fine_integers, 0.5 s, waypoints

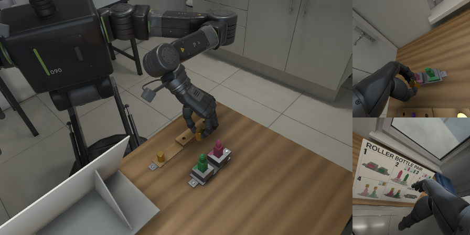R 453 -138 283, 0 0 -100, 100 0 0, 96, tips 15 -12 123, 21 106 124, 4 106 125, -13 107 122, -28 104 102. L 488 307 117, 0 0 -100, -73 -68 0, 14, tips 15 -31 124, 24 -61 125, 6 -59 125, -10 -42 56, -22 -42 51. Base. Camera 944 115 641, -70 20 -69, 35 93 -9
45311,-13790,28291,-22211,-22206,40,9600,1495,-1204,12306,2111,10564,12424,395,10632,12533,-1254,10668,12163,-2815,10436,10223,48836,30745,11716,28760,-12562,-62,1390,1525,-3135,12372,2431,-6103,12517,644,-5949,12481,-1030,-4239,5584,-2203,-4210,5078,0,0,0

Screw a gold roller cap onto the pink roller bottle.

45322,-13777,28284,-22206,-22198,53,9600,1492,-1200,12307,2112,10562,12425,393,10631,12533,-1256,10666,12164,-2816,10434,10224,52367,35070,12903,29814,-10013,17,0,1734,-5124,11683,2131,-4903,12117,555,-5041,12105,-1034,-4321,5601,-2164,-4209,5068,4,-2,-2
